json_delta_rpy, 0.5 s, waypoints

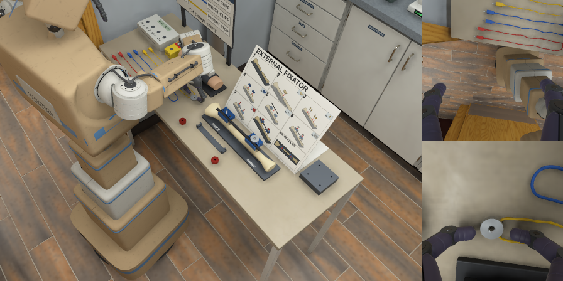R 426 -123 7, -1 0 -100, 6 100 0, 42, tips 0 -29 130, 0 29 130. L 299 283 326, 0 0 -100, 0 -100 0, 126, tips 0 75 146, 0 -74 147. Base. Camera -338 -888 1215, 43 38 -82, 66 -76 0

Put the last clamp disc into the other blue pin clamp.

{"right": {"position": {"x": -0.2, "y": 0.2, "z": -10.7}, "rotation": {"roll": 0.1, "pitch": -0.2, "yaw": 0.0}, "grip": 0.22, "thumb": {"thumb_x": 0.0, "thumb_y": 7.0, "thumb_z": 0.0}, "index": {"index_x": 0.0, "index_y": -7.7, "index_z": 0.5}}, "left": {"position": {"x": 0.0, "y": 0.1, "z": 0.0}}, "base": {"forward": 0.1, "left": 0.2, "turn_left": 0.0}}
